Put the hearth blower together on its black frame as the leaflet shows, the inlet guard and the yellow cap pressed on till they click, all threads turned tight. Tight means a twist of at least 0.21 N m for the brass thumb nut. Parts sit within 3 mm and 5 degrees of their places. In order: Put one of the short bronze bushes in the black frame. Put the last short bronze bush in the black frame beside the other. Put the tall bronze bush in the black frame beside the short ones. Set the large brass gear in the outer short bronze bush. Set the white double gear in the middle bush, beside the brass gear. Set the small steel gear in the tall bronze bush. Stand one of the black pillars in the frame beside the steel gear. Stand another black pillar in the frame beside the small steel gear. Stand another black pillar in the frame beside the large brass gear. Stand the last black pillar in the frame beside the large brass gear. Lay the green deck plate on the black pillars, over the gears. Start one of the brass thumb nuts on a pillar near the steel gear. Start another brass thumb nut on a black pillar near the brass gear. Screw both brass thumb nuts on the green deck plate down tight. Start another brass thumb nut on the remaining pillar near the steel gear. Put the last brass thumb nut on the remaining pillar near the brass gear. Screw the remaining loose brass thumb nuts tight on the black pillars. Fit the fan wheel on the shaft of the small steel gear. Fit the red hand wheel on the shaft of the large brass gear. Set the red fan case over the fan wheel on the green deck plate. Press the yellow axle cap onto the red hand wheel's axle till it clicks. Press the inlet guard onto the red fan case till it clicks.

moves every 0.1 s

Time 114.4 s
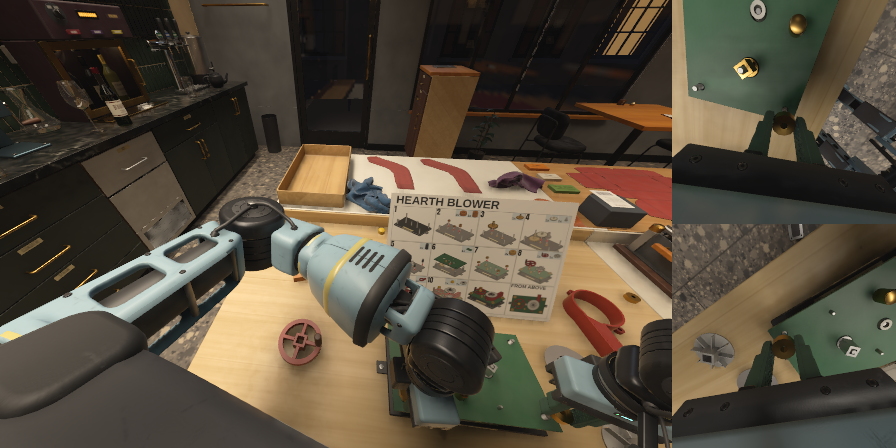C542 R589621267500600499409500541027e636555207 L530622274499600500495500400027e466563316

R499516500 L501515500
R500513500 L500513500
R500508500 L500509500
R500506500 L500506500
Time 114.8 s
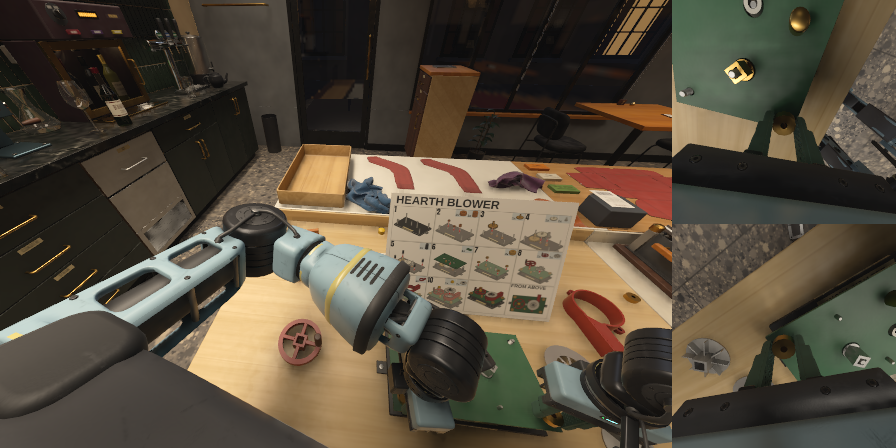C542 R589626267500600499409500541027e636557208 L530627274499600500495500400027e466566315

R500506500500504500500 L500505500500503500500
R500504500500523500500 L500503500499522500500e501494501
R500502499500543500500 L500502501499542500500
R500502499500553500500 L500502501499552501500
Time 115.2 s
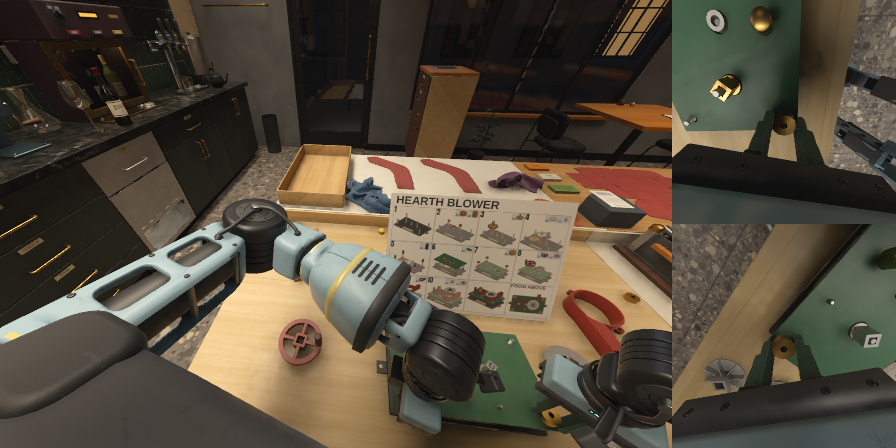C542 R589627268500600499433501574027e635558208 L530628274499600500456500410027e467564316

R500502499500555500500 L500502501499554501500
R500502500500556500500e500501499 L500502501499554501500e503489501
R500502500501556500500 L500502501499554501500
R500502500501556500500 L500502501499555501500
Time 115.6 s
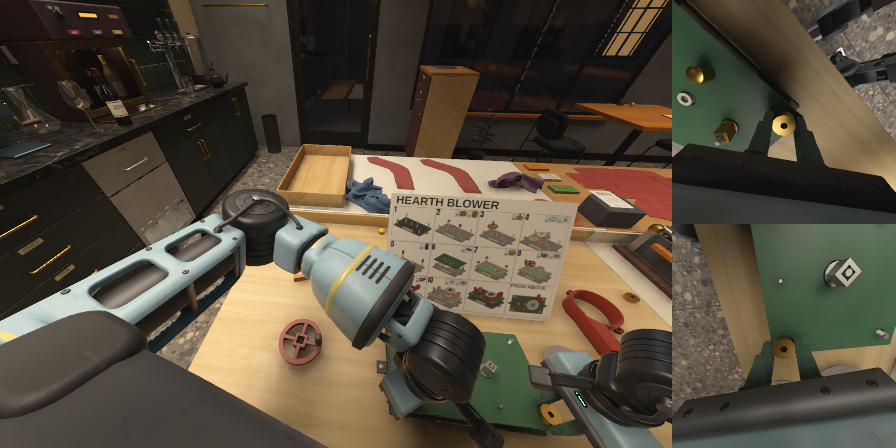C542 R590627268500600499508501600027e635559208 L530628274499600500405499469027e468560316

R500502500501555500500 L501502501499554501500
R500502500501556500500e500502499 L501502501499554501500e503490500
R500501500501556500500 L501502501499554501500
R500501500501556500500 L501502501499555501500
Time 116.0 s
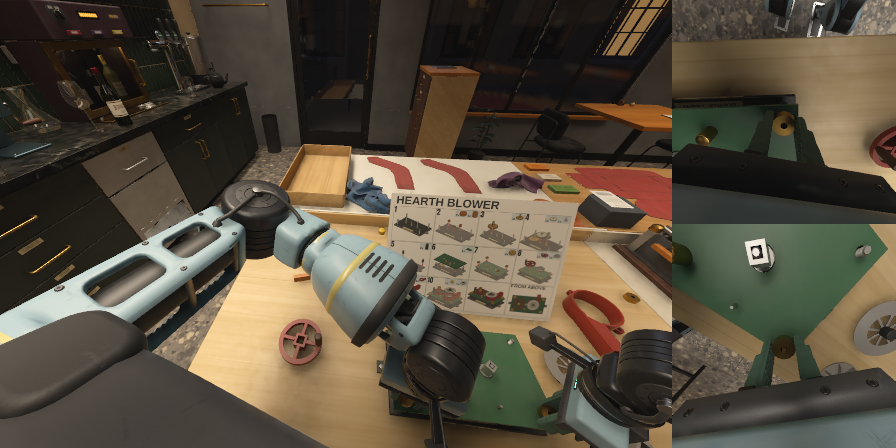C542 R590627268500600499572501570027e635561207 L530628274499600500407499537027e468557317

R500501500501555500500 L501502501499554501500
R500501500501555500500 L501502501499554501500e503491500
R500501500500555500500e500502500 L501502501499554500500
R500501500500555500500 L501501501499554500500
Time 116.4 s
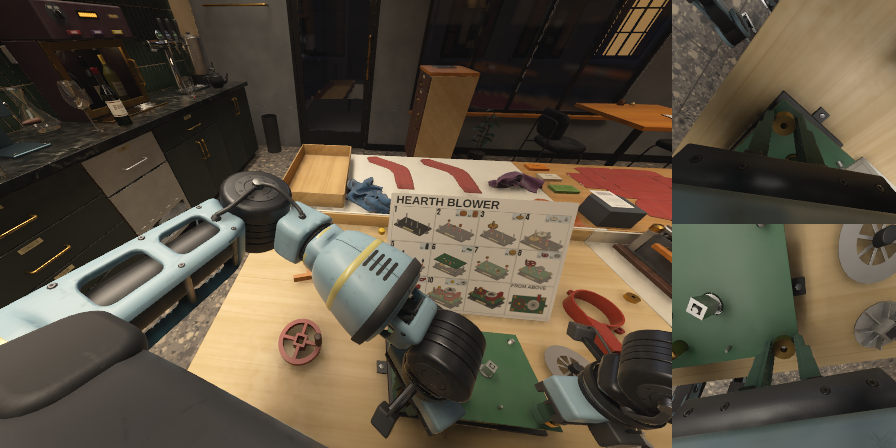C542 R589627267500600499600500496027e635562206 L530628274499600500461500592027e469553317

R500501500500555500500 L501501501499554500500
R501501500500555500500 L501501500499555500500
R501501500500555499500e500501500 L501501500499551500500e503493499
R501501500500555499500 L501501500499532500500
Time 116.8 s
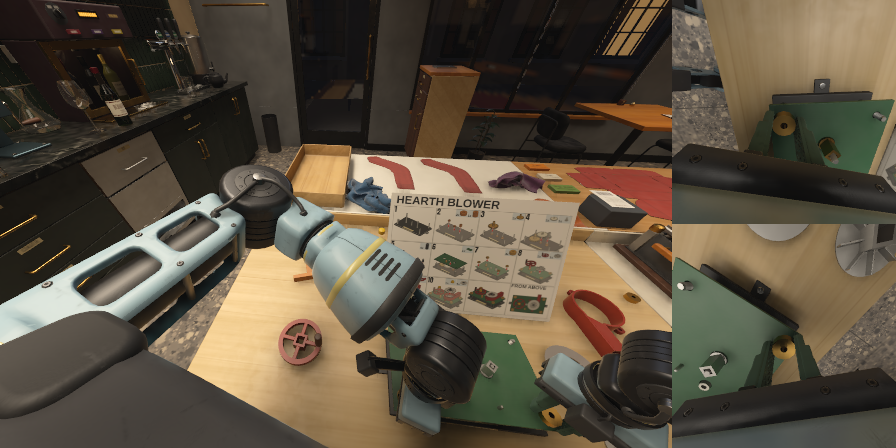C542 R589627267500600499557499418027e635563206 L530628274499600500543500590027e470551316

R501501500500555500500 L501501500500512500500
R501501500500555500500
R501501500500555499500
R501501500500555499500e500501500
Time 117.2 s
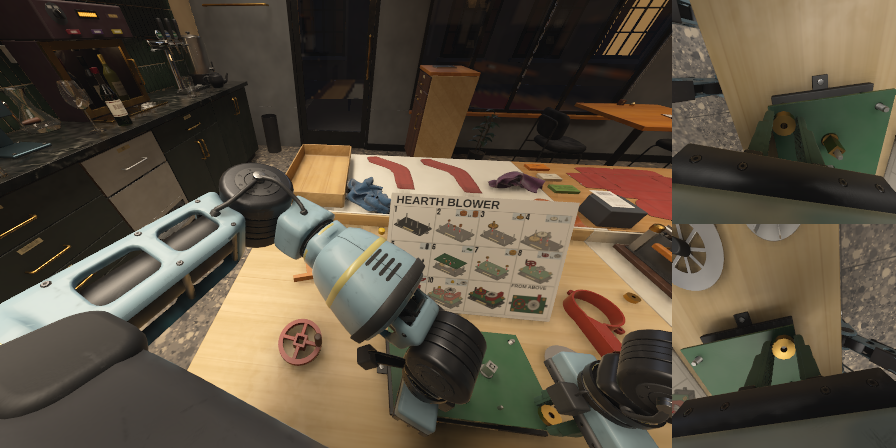C542 R589627267500600499480499402027e635565206 L530628274499600500547500588027e470550316

R501501500501552500500
R501501500500533500500
hold
hold
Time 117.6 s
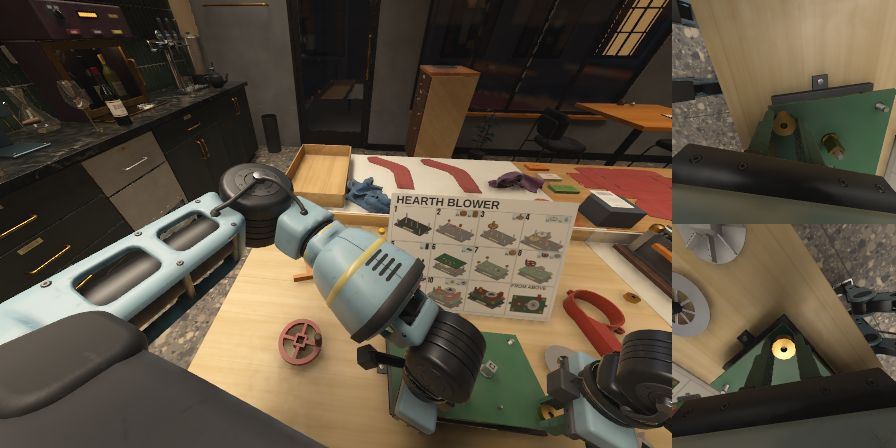C542 R589627267500600499444499417027e635566205 L530628274499600500547500588027e470550316

R501501499500500499500
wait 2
R501501500500500500510 L501501500500500500510
R501501500500500500507 L501501500500500500507
hold
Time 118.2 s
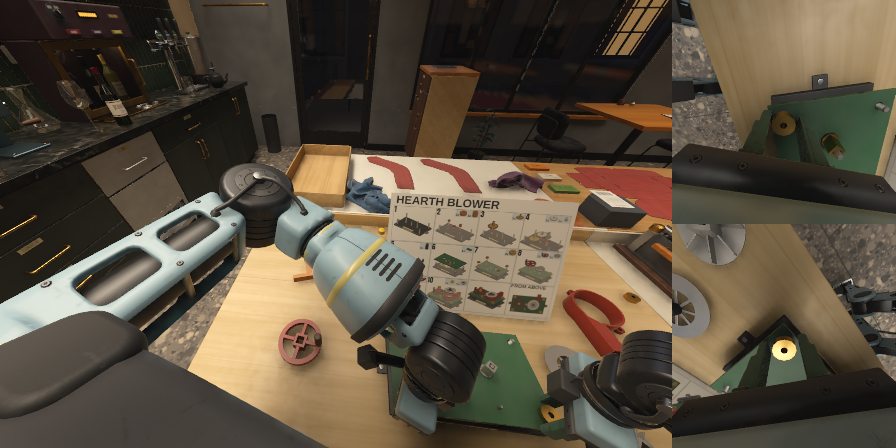C542 R589627267500600499444499417035e634566205 L530628274499600500547500589034e470550316

hold
R499500500500496500500
R499500500500477500500 L499500500
R500500500500457500500 L499500500499497499500
